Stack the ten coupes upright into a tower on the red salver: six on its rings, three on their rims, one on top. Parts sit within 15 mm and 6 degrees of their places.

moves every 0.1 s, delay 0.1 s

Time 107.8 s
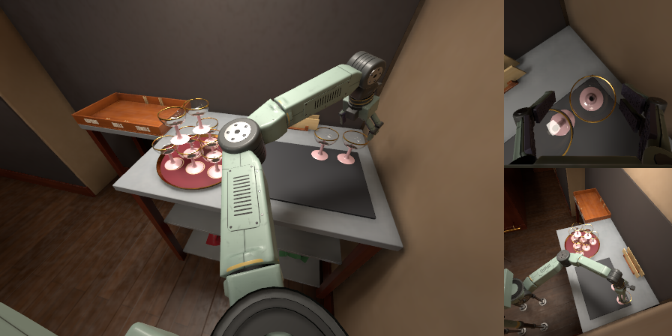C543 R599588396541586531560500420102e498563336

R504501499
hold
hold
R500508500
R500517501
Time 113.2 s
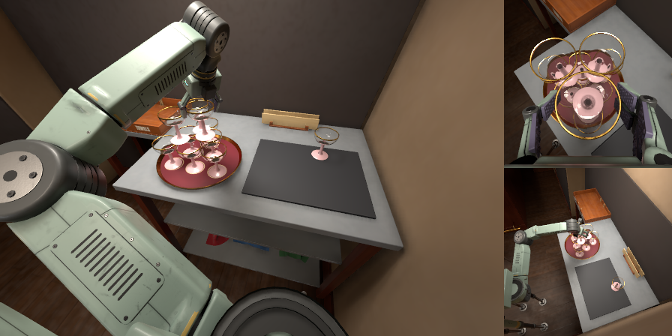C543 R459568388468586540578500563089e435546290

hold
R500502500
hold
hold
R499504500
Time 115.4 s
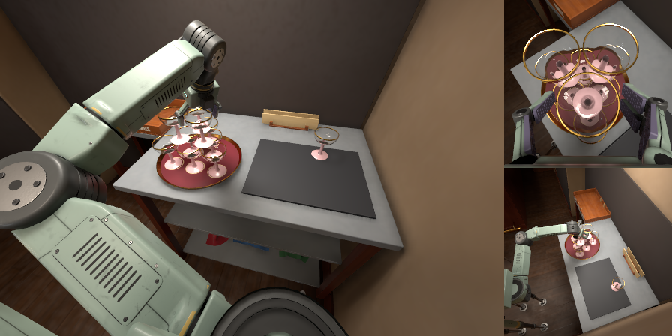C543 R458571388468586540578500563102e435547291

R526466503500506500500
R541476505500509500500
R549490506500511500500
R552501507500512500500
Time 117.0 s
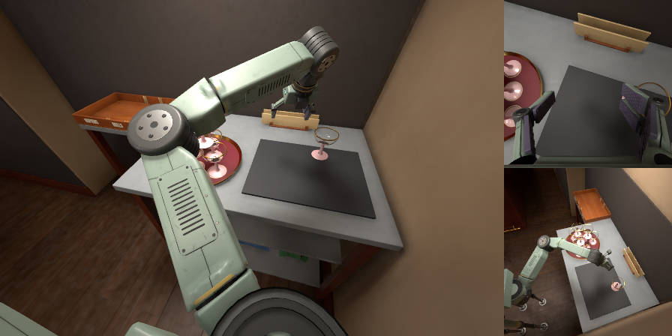C543 R540577398498586551600501504102e468549323

R550516506501511500500
R551516506500511500500
R546514505500511499500
R538512504501509499500
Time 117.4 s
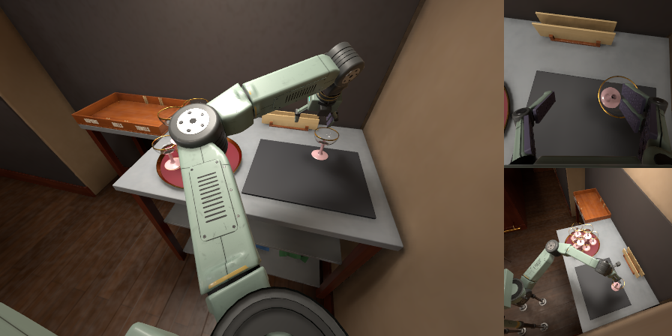C543 R562584401506586551599501487102e481552330

R528509504501507499500
R519506503500505500500
R511504501500503500500
R504501500
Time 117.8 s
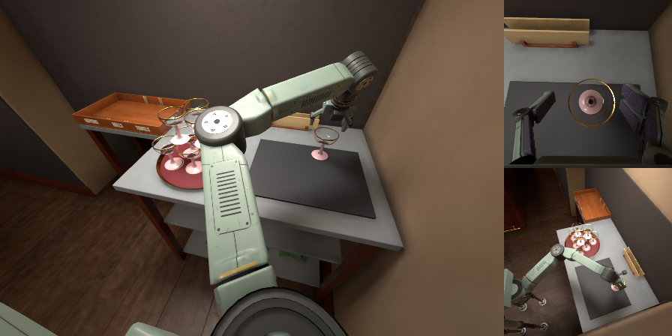C543 R573588402511586550597500478102e487554332

hold
hold
hold
R500508500
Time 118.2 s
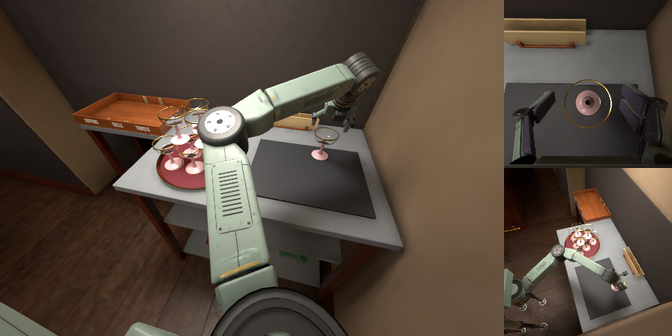C543 R573588402512586550597500477102e487554332

R500517500
R500523500
R500523500
R500517500
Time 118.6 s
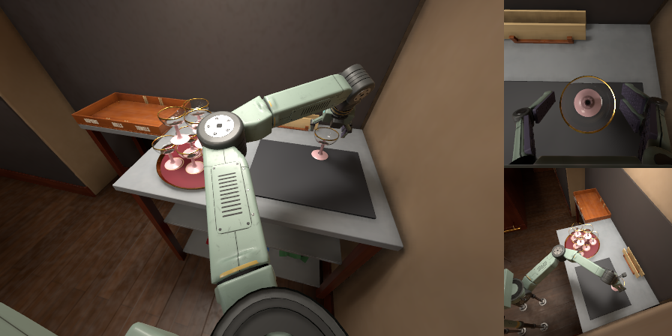C543 R574597402512586550597500477102e486558333

R499512500
hold
hold
R500500500
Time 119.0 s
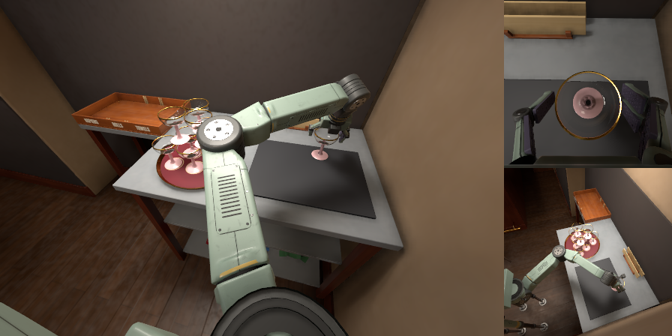C543 R573600402512586550597500477102e485560333

R500500500500500500483
hold
hold
hold
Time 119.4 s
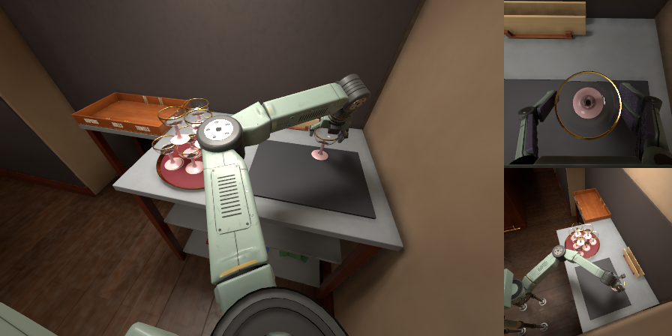C543 R573600402512586550597500477092e485560333

hold
hold
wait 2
R498490500
R495479500500499500500
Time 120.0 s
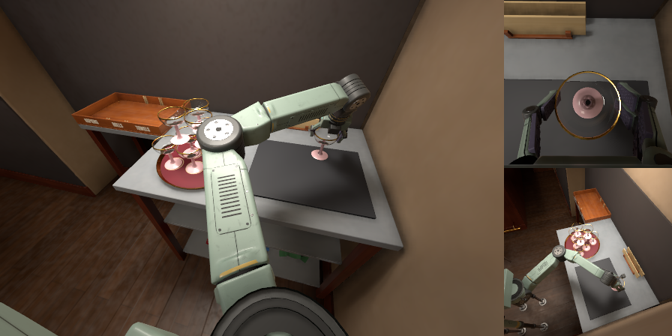C543 R573600402512586550597500477090e485559333

R486468499500498500500
R475462499500497500500
R464461499500495500500
R457465498500494500500e476487488
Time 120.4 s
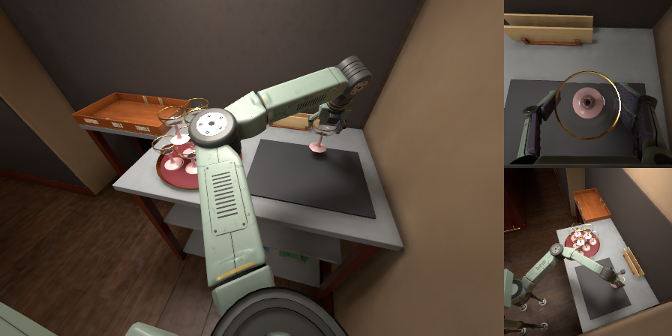C543 R565585402510586551598500481090e480552329

R454470498500493500500
R452474499500493500500
R451476499500493500500
R449478498500493501500
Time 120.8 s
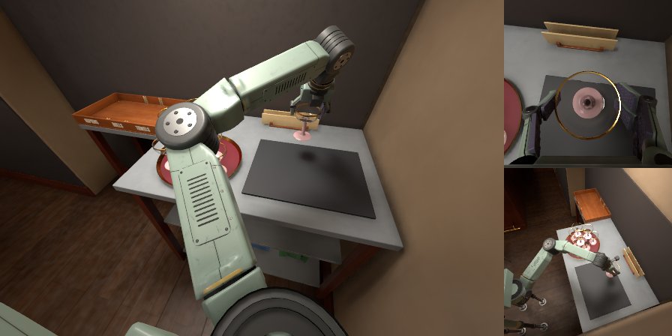C543 R545573401505585552600500491090e468548322

R448478498499493501500
R449477498499493500500
R449478499500492500500
R449478498500492500500
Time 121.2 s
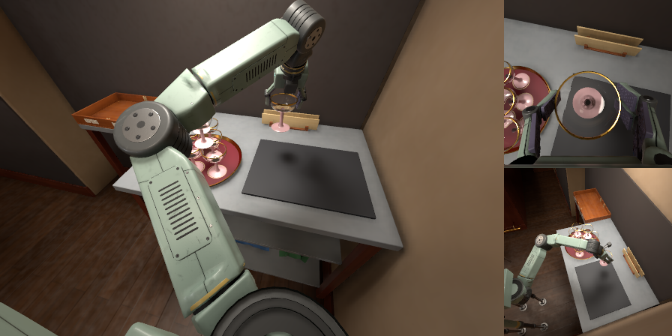C543 R522563401500586551600500501090e457544314

R448478498500493501500
R449478498500493500500
R449478498500493500500
R450478498500493500500
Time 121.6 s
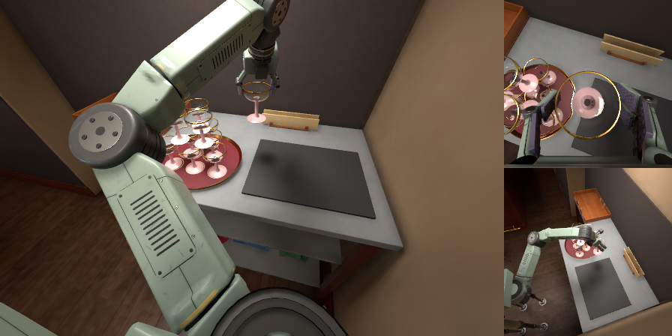C543 R500554400494586551599499512090e450541306

R449478499500492501500e491495487
R450478499500492501500
R449479499500493501500
R448480498500493500500
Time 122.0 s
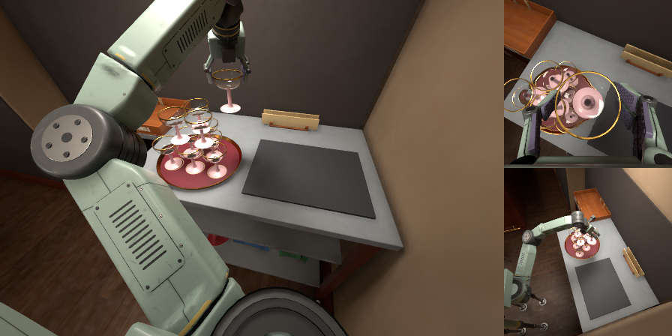C543 R477544399488586550597500523090e446538300

R449483497501493500500
R449487498501493501500
R457497498500494501500
R467507499500495500500
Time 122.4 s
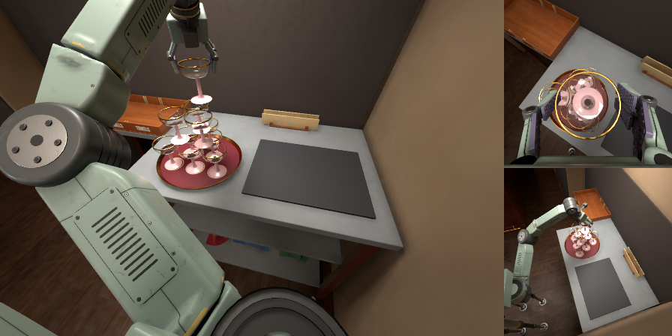C543 R457538398484586549595500532090e445536297

R481512500500497500500
R492512500500498500500
R498507499
hold
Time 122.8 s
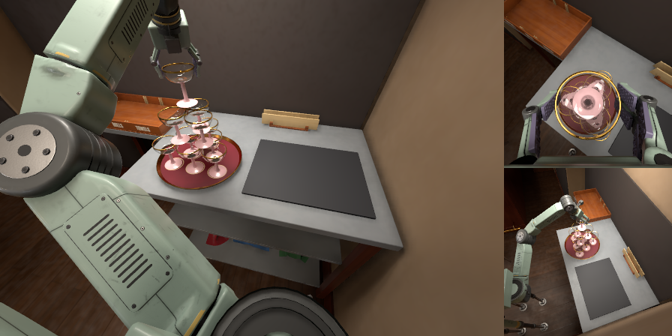C543 R448542398481586548593500537090e442539295

hold
hold
R501505501
R500510501
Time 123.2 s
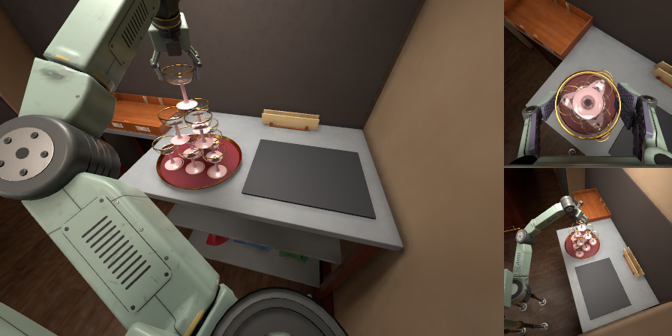C543 R448543398481586548593500537090e441539294

R499511500
R500508500
R501505500
R501504500
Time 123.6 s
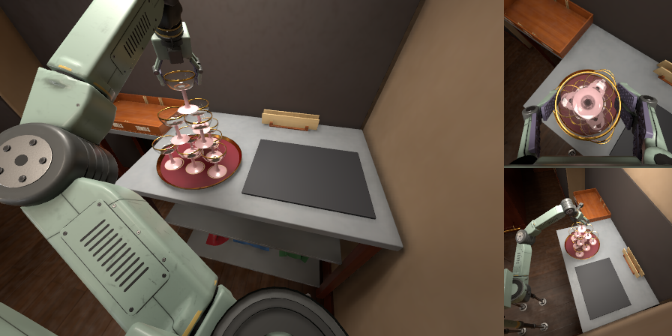C543 R448547398481586548593500537090e439541294

hold
hold
R499501500500500500512
hold
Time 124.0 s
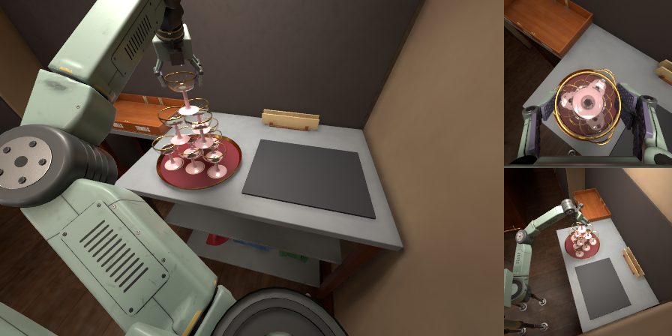C543 R448548398481586548593500537090e439542294

hold
hold
hold
hold
R500495499
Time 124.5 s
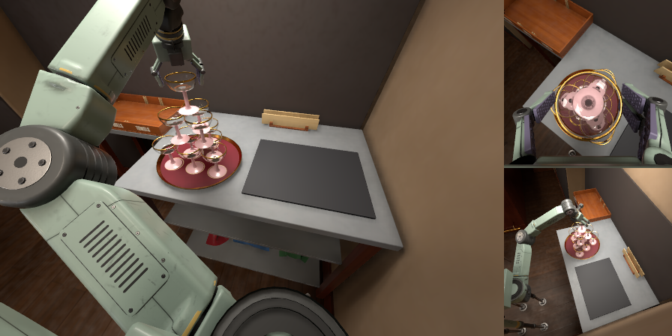C543 R447548398481586548593500537102e439542294

R501487499
R503478494
R506471486e506492502
R509473475500500500518e499498496
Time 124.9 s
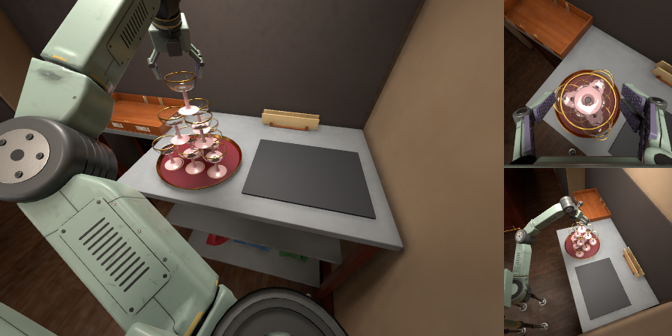C543 R448541396481586548593500537102e441539294

R515480465e492503490
R517489458e486505482
R517497456e485505479
R515501459
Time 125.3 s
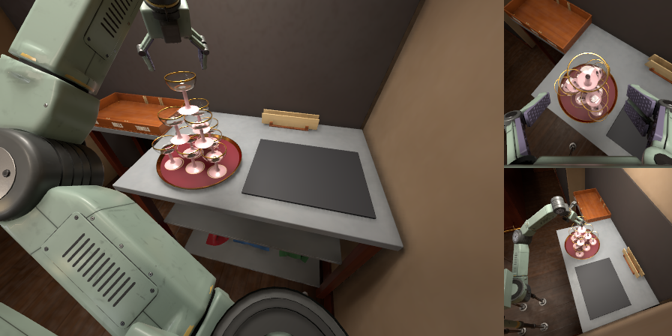C543 R456533378481585549593500537120e436540287

R513502466
R510502476e493496483
R507502483
R504501490
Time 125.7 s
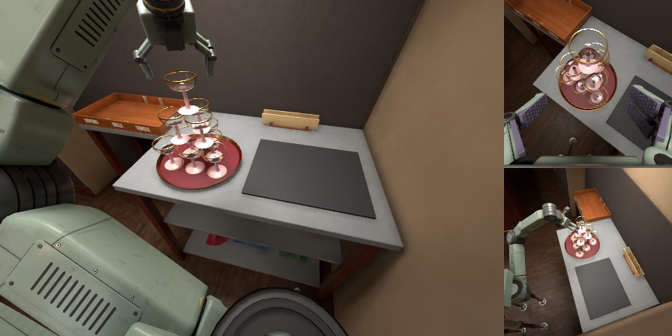C543 R460534367481585549593500537120e433540281

hold
hold
R500500500
hold
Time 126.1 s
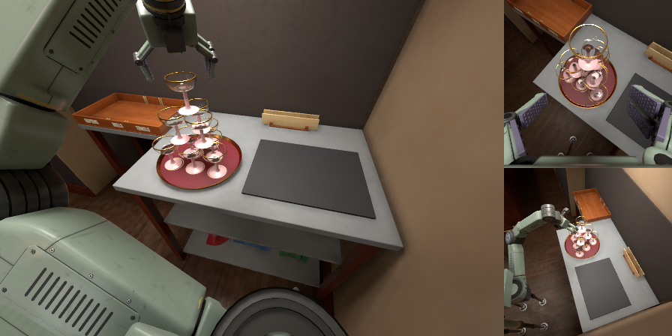C543 R460534366481586548593500537120e432540279

hold
hold
hold
hold
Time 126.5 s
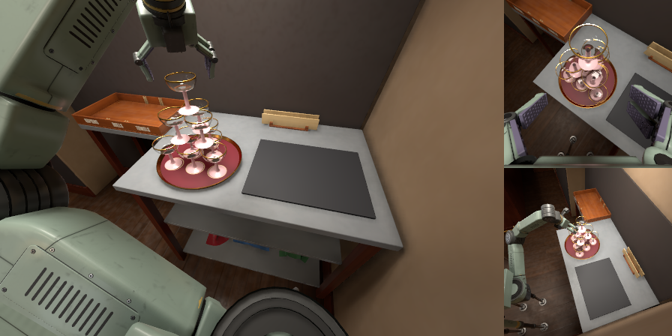C543 R460534365481586548593500537120e432540279

hold
hold
hold
hold
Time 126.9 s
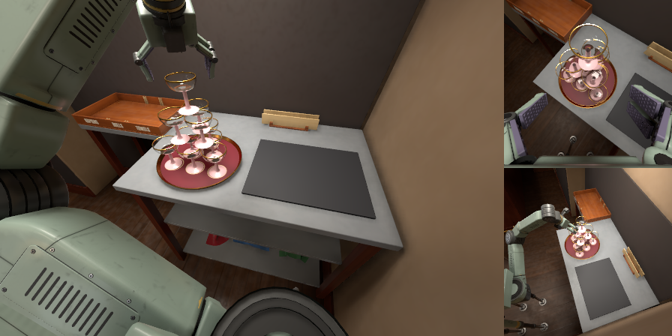C543 R460534365481586548593500537120e432540279

done
